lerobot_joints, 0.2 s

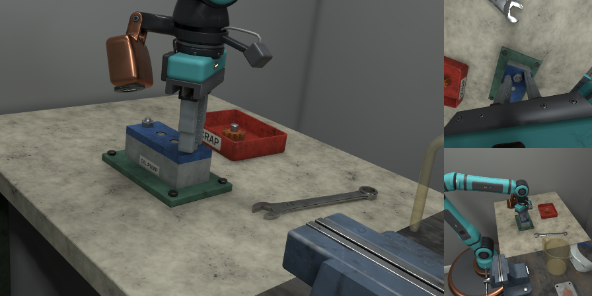R joints 6 -26 130 0 75 -129, 385 -33 77, 0 0 -100, -83 -55 0, 27. Camera -76 -586 339, 64 68 -35, 75 -65 11
{"j1.pos": 5.7, "j2.pos": -25.7, "j3.pos": 130.3, "j4.pos": -0.2, "j5.pos": 75.2, "j6.pos": -129.3, "grip.pos": 25}

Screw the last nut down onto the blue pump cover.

{"j1.pos": 5.7, "j2.pos": -25.6, "j3.pos": 130.3, "j4.pos": -0.2, "j5.pos": 75.3, "j6.pos": -119.8, "grip.pos": 0}
